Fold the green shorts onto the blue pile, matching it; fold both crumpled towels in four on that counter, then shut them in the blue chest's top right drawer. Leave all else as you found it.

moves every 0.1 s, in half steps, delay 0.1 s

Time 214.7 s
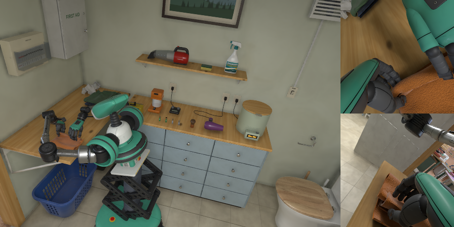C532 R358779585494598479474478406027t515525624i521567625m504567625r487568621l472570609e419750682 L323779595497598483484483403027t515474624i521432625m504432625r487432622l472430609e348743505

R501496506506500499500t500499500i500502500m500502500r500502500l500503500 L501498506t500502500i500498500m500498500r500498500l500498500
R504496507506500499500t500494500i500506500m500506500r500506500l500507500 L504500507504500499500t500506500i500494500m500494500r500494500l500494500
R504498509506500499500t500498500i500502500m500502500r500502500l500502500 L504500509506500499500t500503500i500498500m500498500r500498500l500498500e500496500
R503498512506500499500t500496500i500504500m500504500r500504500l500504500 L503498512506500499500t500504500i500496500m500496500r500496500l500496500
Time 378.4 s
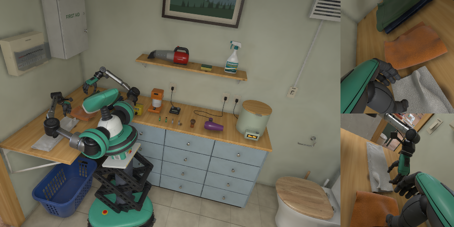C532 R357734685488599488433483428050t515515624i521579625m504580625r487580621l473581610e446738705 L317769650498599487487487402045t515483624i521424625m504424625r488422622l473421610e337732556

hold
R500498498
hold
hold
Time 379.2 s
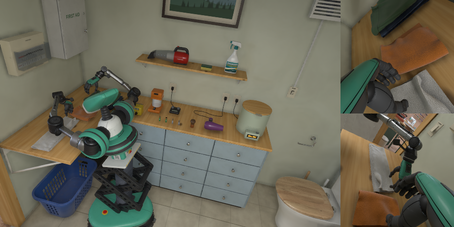C532 R358734686488598487433483428050t515515624i521579625m504580625r487580621l473581610e446737705 L318769652498599486484486402045t515483624i521424625m504424625r488422622l473421610e338731558

hold
hold
hold
L501510506500502500500r500501500l500501500
L503522514
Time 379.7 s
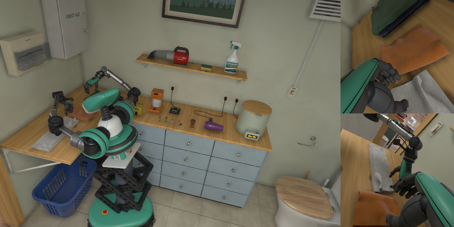C532 R358734686488598487433483428050t515515624i521579625m504580625r487580621l473581610e446737705 L317770652498599486484486402045t515483624i521424625m504424625r488422622l473421610e338732558

L504526516500502500500t500495500i500502500m500501500r500501500
L503524514t500499500i500501500r500501500
L502524510t500496500i500502500m500501500
L501522506500502500500t500501500i500500501
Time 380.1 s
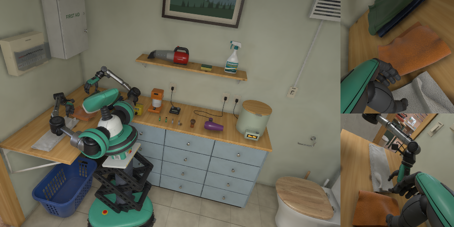C532 R358734686488598487433483428050t515515624i521579625m504580625r487580621l473581610e446737705 L318776656498599486482486403041t515480624i521425625m504424625r488424622l473421610e339735561

L501520504
L500518502i500499500
L500518502
L500516500
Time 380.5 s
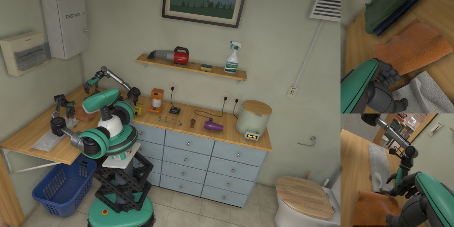C532 R358734686488598487433483428050t515515624i521579625m504580625r487580621l473581610e446737705 L318780656498599486482486403042t515481624i521425626m504425625r488424622l473421610e340737562

L500516500
L500516500
L500514502
L500512500
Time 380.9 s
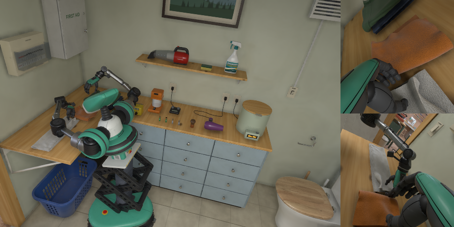C532 R358734686488598487433483428050t515515624i521579625m504580625r487580621l473581610e446737705 L318784656498599486482486403042t515481624i521424625m504425625r488424622l473421610e339739562

L500506500
hold
hold
L500500498t500498500i500501500r500505500l500504500
L499500496t500492499i500504500m500502500r500506500l500506500
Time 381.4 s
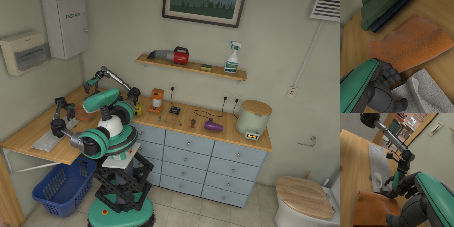C532 R358734686488598487433483428050t515515624i521579625m504580625r487580621l473581610e446737705 L318785657498599486482486403042t515481624i521425625m504425625r488425622l473423610e339740562

L499500496t501484497i500508499m500504499
L499500496t501483496i500509498m500505499r500503500l500504500
L499500496t501481495i500511498m500507499r500504500l500504500
L499500496t501484495i500510498m500507499r500504500l500504500
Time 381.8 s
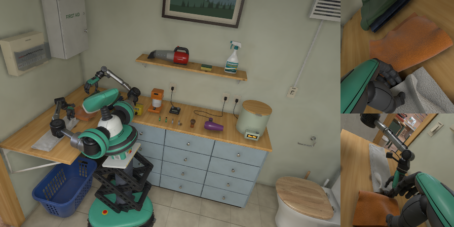C532 R358734686488598487433483428050t515515624i521579625m504580625r487580621l473581610e446737705 L318785656498599486482486403015t516462621i521435624m504430624r488431622l473429610e339740561

L499500494t501488496i499509498m500507499r500504500l500505500
L499500494t501492498i499507499m500506499r500505500l500505500
L499500494m500505499r500505500l500505500
Lt501492497i500508498m500504499r500504500l500504500
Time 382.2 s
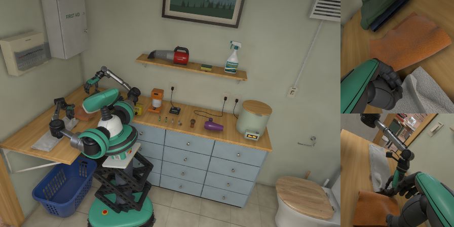C532 R358734686488598487433483428050t515515624i521579625m504580625r487580621l473581610e446737705 L317785655497599486482486403001t516455619i520440624m504438623r488437622l473435610e338740560

L501502496t501491497i500509498m500504500r500504500l500504500e496494493
L501502494t501491496i500509497
L499500494t501490496i500510497m500504500r500503500l500503500
L499500494t501489495i500511496m500504499r500503500l500503500
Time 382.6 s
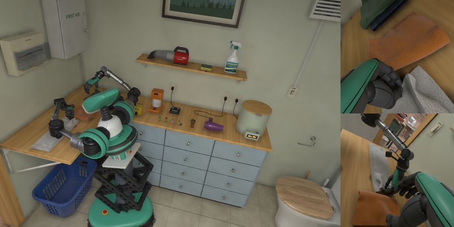C532 R358734686488598487433483428050t515515624i521579625m504580625r487580621l473581610e446738705 L317785654497599486482486403000t517454620i521440624m504442623r488442622l473440610e337739558

L499500496
Lm500503499
Lt501489495r500501500
Lt501488495i499512496
Lm500503499l500501500
Lr500501500
Lt501487495i499513496m500504499l500501500
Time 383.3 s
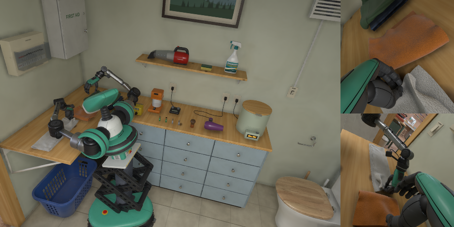C532 R358734686488598487433483428050t515515624i521579625m504580625r487580621l473581610e446738705 L317785653498599486482486403000t517454621i520440625m504444624r488445622l473443610e337739558

Lr500501500
Lt501487494r500501500l500501500
Lt501486494i500514495m501504499r500502500l500502500
hold
Li500515495m501505498
Lt501485493
Lr500501500l500501500
Lm500505498
L500500498
L500494498
L500486498i498515494
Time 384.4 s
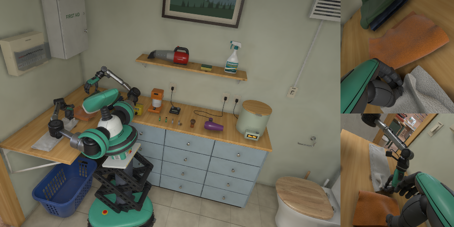C532 R358734686488598487433483428050t515515624i521579625m504580625r487580621l473581610e446738705 L317785653498599486482486403000t518454621i522441626m504445624r488447622l473445610e337739558

L500480498
L501476496
L501474494502500500500
L498472492504500499500
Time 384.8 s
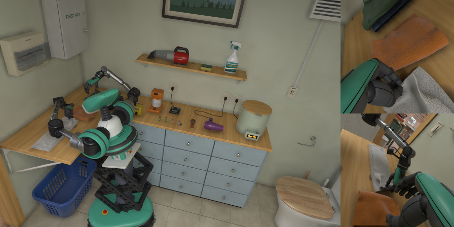C532 R358734686488598487433483428050t515515624i521579625m504580625r487580621l473581610e446738705 L317780652498599487482487403000t517454621i520441626m504446624r488447622l473445610e337737557

L497468488504500499500
L497470488504500499500
L498480492
hold
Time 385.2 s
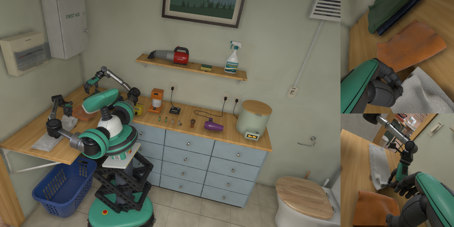C532 R358733686488598487433483428050t515515624i521579625m504580625r487580621l473581610e446738705 L316775650498599489482489402000t517454621i520441626m504446624r488447622l473445610e336735554

hold
hold
L500474490504500499500
L497448478506500499500e494476473
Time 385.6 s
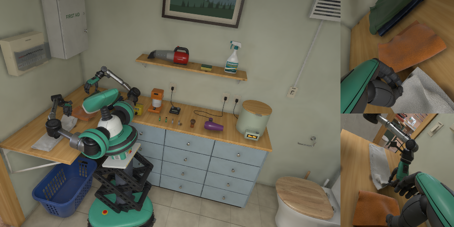C532 R358734686488598487433483428050t515515624i521579625m504580625r487580621l473581610e446738705 L316771649498600491481491402000t517454621i520441626m504446624r488447622l473445610e335735553

L495440470506500499500
L495444468506500499500
L494450466506500499500
L492454465506500499500
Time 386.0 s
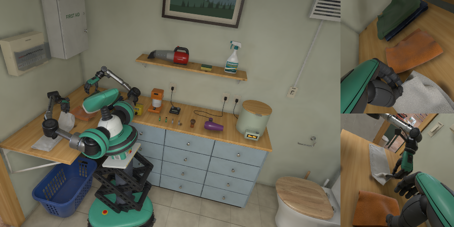C532 R358734686488598487433483428050t515515624i521579625m504580625r487580621l473581610e446738705 L315759642499600496481496402000t517454621i520441626m504446624r488447622l473445610e334730545

L491456459506500499500
L491458453508500498500
L492458448510500498500
L489462445508500498500e495494444
